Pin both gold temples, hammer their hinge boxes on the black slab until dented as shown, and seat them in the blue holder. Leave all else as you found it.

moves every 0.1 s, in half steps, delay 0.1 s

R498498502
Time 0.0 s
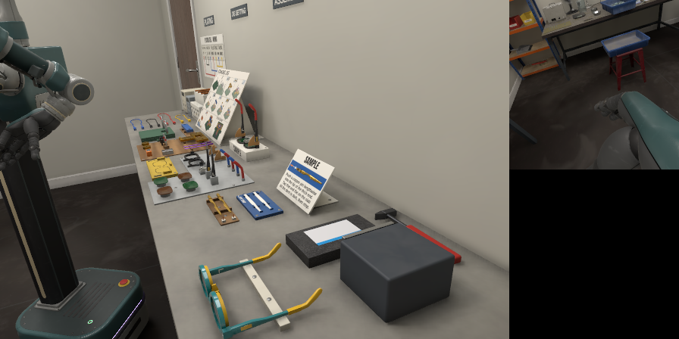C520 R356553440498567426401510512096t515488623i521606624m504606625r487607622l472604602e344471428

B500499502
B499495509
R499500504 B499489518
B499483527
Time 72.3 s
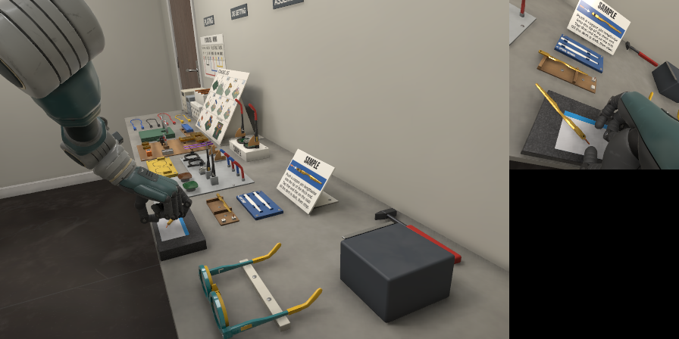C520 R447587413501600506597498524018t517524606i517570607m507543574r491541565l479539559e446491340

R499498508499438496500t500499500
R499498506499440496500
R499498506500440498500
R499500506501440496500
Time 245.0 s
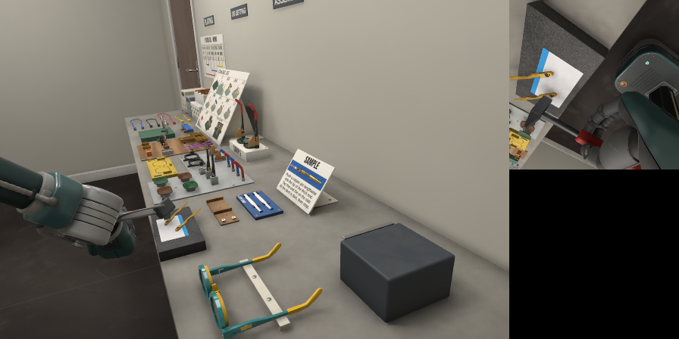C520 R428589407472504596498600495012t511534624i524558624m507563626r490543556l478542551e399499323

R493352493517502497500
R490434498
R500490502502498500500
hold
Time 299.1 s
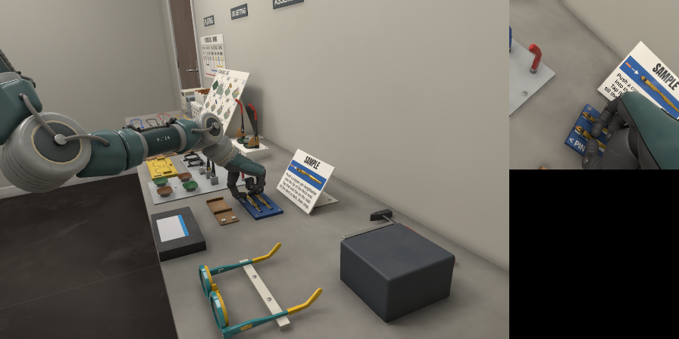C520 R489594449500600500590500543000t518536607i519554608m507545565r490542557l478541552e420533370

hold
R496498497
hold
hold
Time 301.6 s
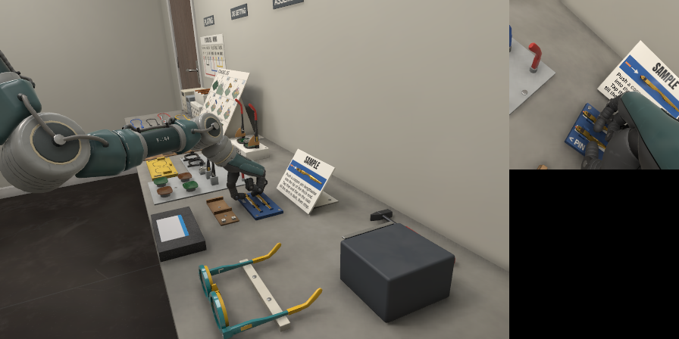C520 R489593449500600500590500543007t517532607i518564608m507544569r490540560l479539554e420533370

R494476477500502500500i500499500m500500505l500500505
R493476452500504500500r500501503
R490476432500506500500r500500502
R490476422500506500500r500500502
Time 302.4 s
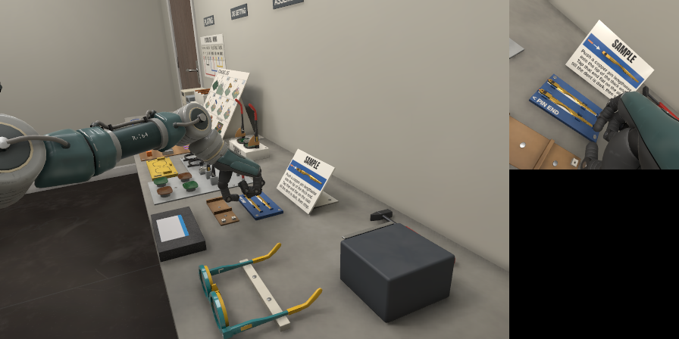C520 R487584426500600500593500537007t517531607i518563608m507544573r490540566l478539559e417528348

hold
hold
hold
R479492491t500497500i500503500
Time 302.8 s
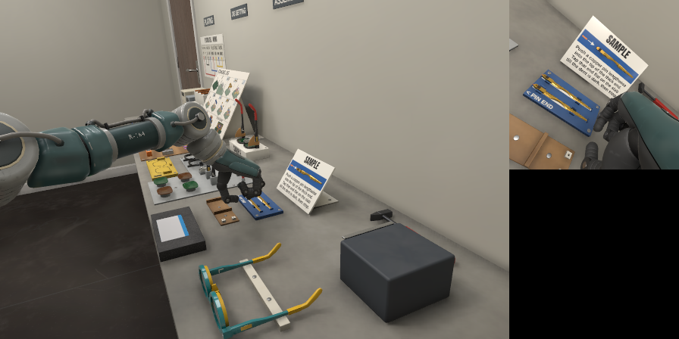C520 R487584425500600500593500537007t517531607i518563608m507544573r490540566l478539559e417527347

R461482480
R440474468t499492501i499507500
R431468463t500498500i500502500
R423468460498500500500t499494500i499506500
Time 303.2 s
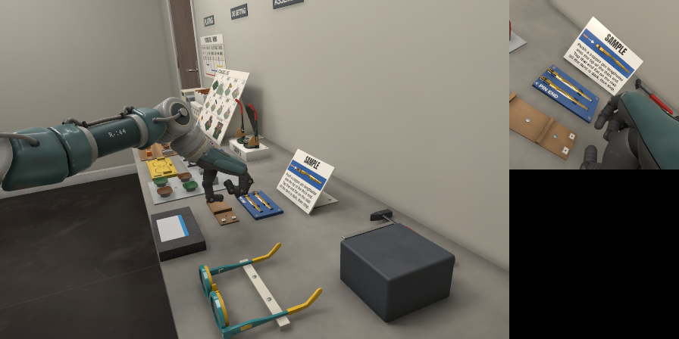C520 R476579419500600500593500537016t517525607i517568608m507544574r490540566l478539559e410525338

R423468460t500498499i500502499
R423468460t499493500i499507499
R423466460t500498500i500502500
R424468458t499493500i499506500
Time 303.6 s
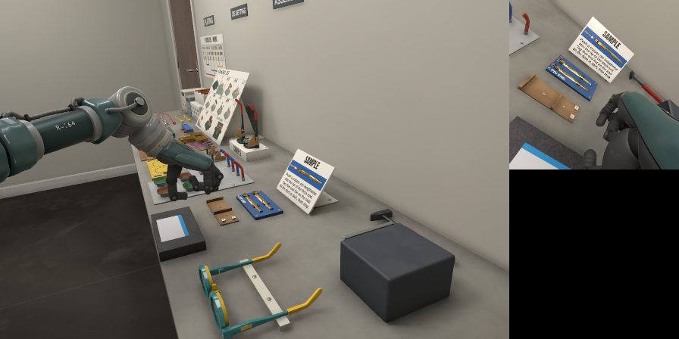C520 R461572410500600500593500537024t517520607i517574607m507544574r490540566l478539559e400520326

R425468460t500497500i500502500e454460446
R436474468t499492505i499507505e460464457
R453480476t499490512i499511514e468472469
R476490488t499488515i499512516e482484483
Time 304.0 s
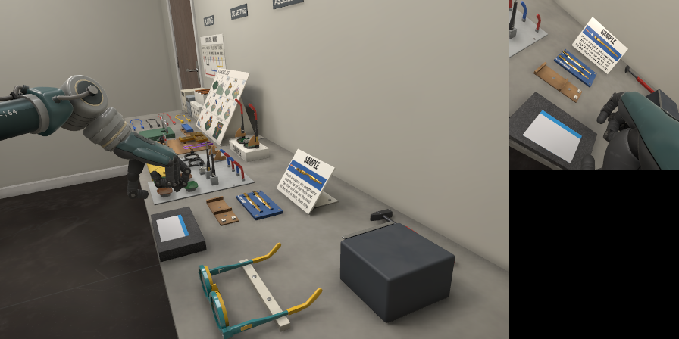C520 R448567403500600500593500537037t516512613i515583615m507544574r490540566l478539559e391513317

Rt500484512i500514511e497492493
R498500502500502500500t503483505i500515503
Rt501487501i500513499
R498500502t499492498
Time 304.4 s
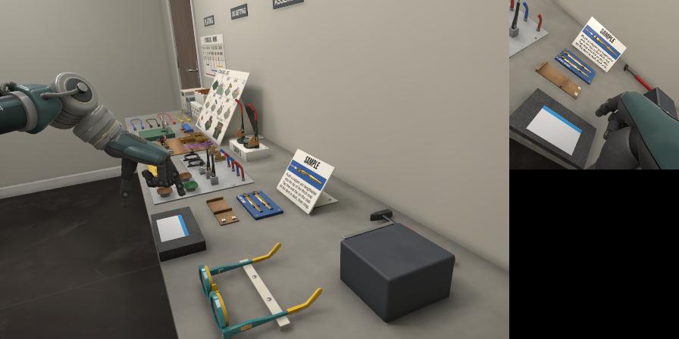C520 R446566402500600500593500536067t517492624i515603624m507544574r490540566l478539559e390512317

Rt498496499
hold
R500502502
R501502504
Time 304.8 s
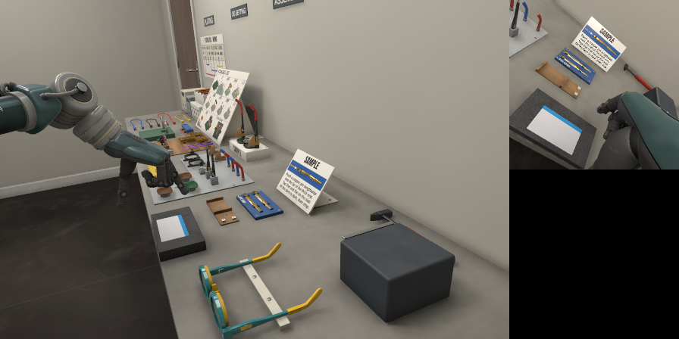C520 R447567402500600500593500536072t515487623i515605624m507544574r490540566l478539559e390513317

hold
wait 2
Rm499500501
Ri502501500m499501512r500499505l501499501
Ri504501500m498512533r499501525l502497513
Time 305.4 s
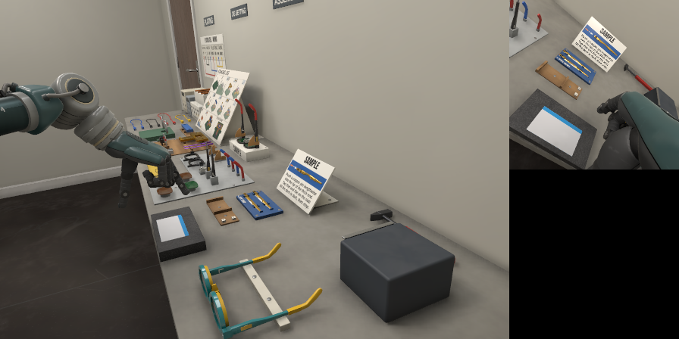C520 R447567402500600500593500536072t515488623i515605624m506543575r490540566l479539559e390513317

Ri505501500m498541546r497527550l499509538
Ri504500500m499554536r497556548l494542546
Rm500543515r499556527l491566526
Rm500525502r500538505l492552504
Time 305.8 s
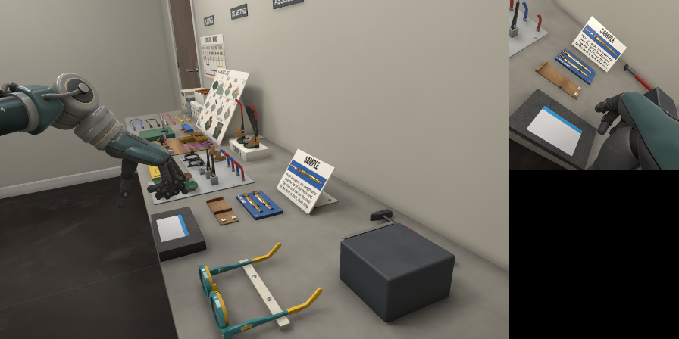C520 R447567402500600500593500536094t515488623i520603625m504589625r487579622l475564608e390513317

Rm500512500r500518498l499524494
Rm500506500l501508496
R498500500
R497500495 B501500503
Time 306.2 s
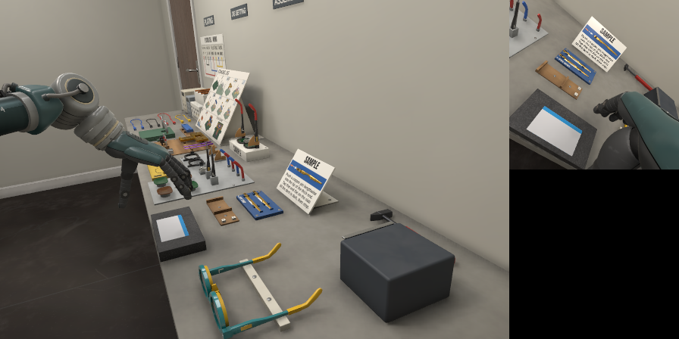C520 R447567402500600500593500536096t515488623i521602626m504606625r487606622l472603603e390513317

R497500491500502500500 B501500505
R496500487500504500500 B502500508
R497498483500504500500 B502501511
R496498477500504500500 B503501514
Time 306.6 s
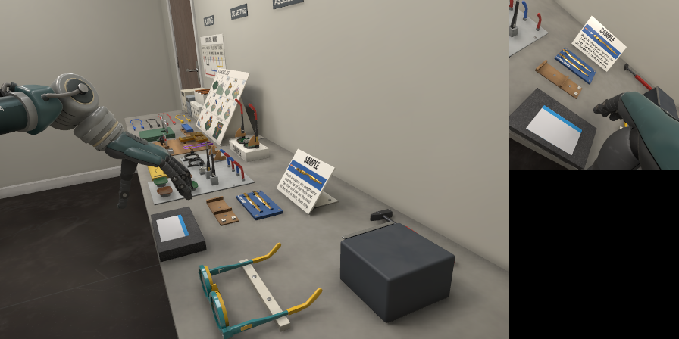C520 R447567402500600500593500536096t515488623i521602626m504606625r487606622l472605602e390511317

R494500475498506500500 B504501516
R492500470498508500500 B504501517
R493500467500508500500 B504501519
R493500465500508500500 B505501521
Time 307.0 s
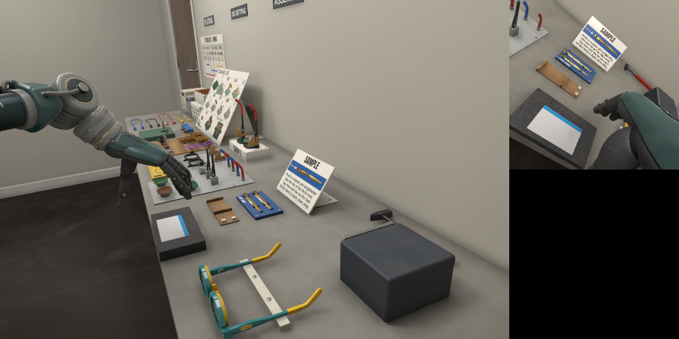C520 R447567402500600499593500536096t515488623i521602626m504606625r487606622l472605602e391507317

R492500462500510500500e475472478 B505501522
R494500461500510500500 B505501523
R492500460500510500500 B505501524
R490500458498508500500 B506502524
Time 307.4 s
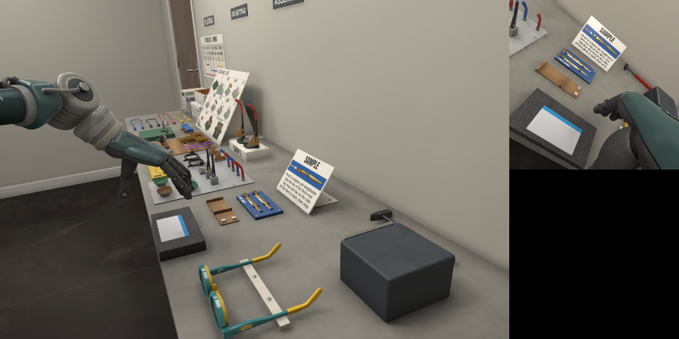C520 R447567402500600500593500536096t515488623i521602626m504606625r487606622l472605602e392502318

R490500460498508500500 B506502524
R492500460500510500500 B505502524
R492500462500510500500 B505501523
R492500462500508498500 B505501522
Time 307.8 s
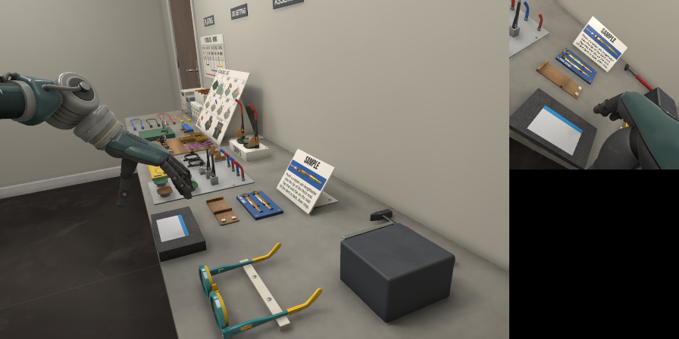C520 R447567402500600500593500536096t515488623i521602626m504606625r487606622l472605602e391496320

R493500465500508498500 B505501520
R495500469500508500500 B504501519
R494500473498508500500 B504501517
R494500477498506500500e462494498 B503501515
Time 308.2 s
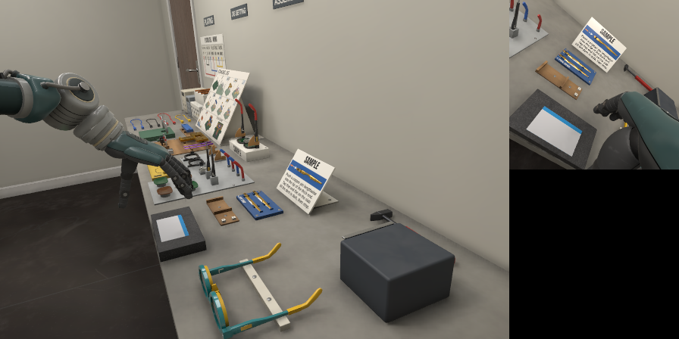C520 R447567402500600500593500536096t515488623i521602626m504606625r487606622l472605602e390492322

R495500479500504500500e453502503 B503501513
R497500483500504500500e457506505 B502500510
R498500490e469506505 B502500507
R499500496e483504505 B501500504
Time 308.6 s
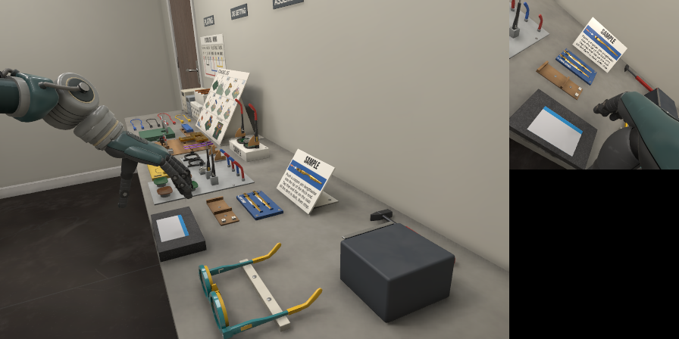C520 R447567403500600500593500536096t515488623i521602626m504606625r487606622l472605602e384493325

hold
hold
R500500502
hold
hold
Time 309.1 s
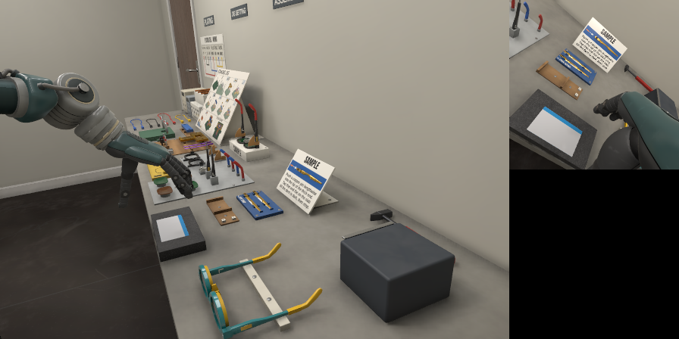C520 R447567403500600500593500537096t515488623i521602626m504606625r487606622l472605602e383493325

R502512514e494526513
R506526527e485554528
R510542542500502500500
R511552548
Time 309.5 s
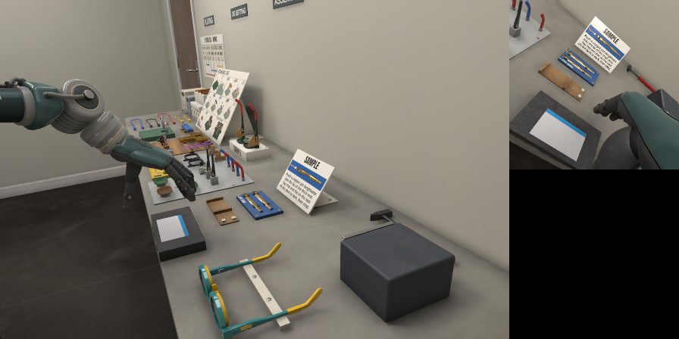C520 R448572407500600500593500536096t515488623i521602626m504606625r487606622l472605602e381502331

R511554544
R509550536
R505540521
R500528510
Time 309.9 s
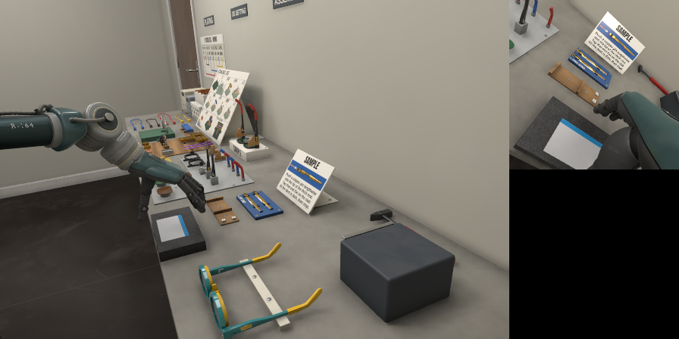C520 R450582414500600500593500536096t515488623i521602626m504606625r487606622l472605602e383513338

R498514502
hold
R500500500
hold
hold
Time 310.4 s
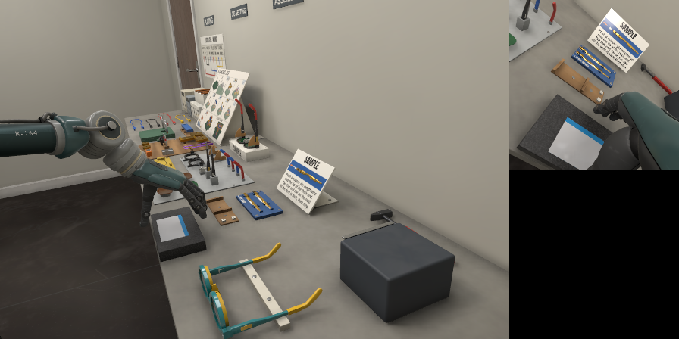C520 R450584414500600500593500536096t515488623i521602626m504606625r487606622l472605602e382513339

hold
hold
R499498504
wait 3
R498506502
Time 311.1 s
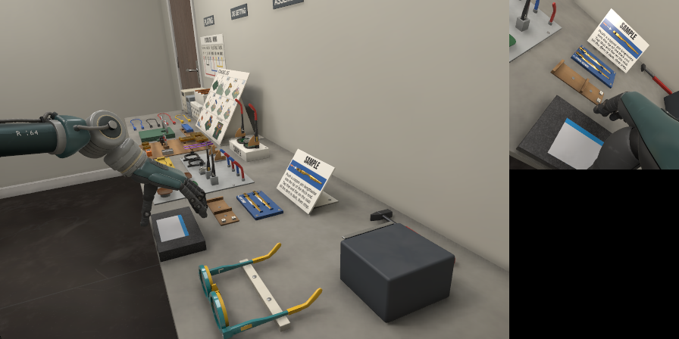C520 R450584415500600500593500536096t515488623i521602626m504606625r487606622l472605602e383514339

R498514502500502502500
R497520504
R497522504
R498522502
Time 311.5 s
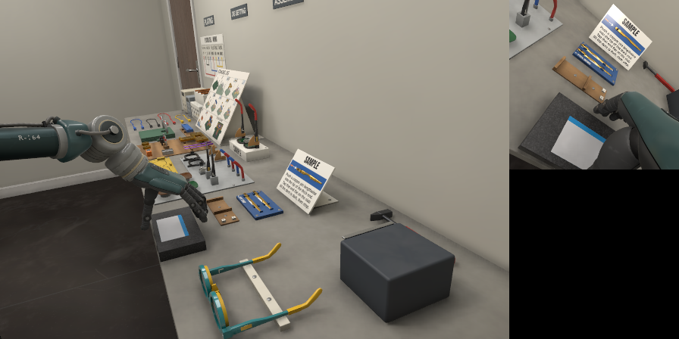C520 R450587415499600500594501535096t515488623i521602626m504606625r487606622l472605602e382515340

R498522502
R498518502
R498514502i500504499
R498508502i500504499
